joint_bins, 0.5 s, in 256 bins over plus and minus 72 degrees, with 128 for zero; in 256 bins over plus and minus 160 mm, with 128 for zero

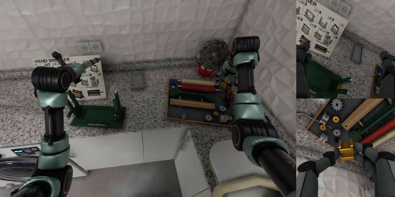R joints 48 15 74 1 -109 -50, 654 -396 279, 21 -19 -96, 76 65 4, 20, tips 0 -16 145, 12 20 146, -12 21 146. L joints 22 11 122 4 -83 126, 633 286 386, 87 7 -49, 29 -87 40, 126, tips 0 75 145, 12 -74 147, -12 -74 147. Torso joints 899. Base. Head 0 49. Camera 133 -1 757, 66 0 -75, 0 -100 0

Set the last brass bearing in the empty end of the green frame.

128 127 128 127 127 128 10 128 128 128 128 128 128 128 128 128 128 131 128 130 129 130 255 128 128 128 128 128 128 128 128 128 128 129 156 137 128 128
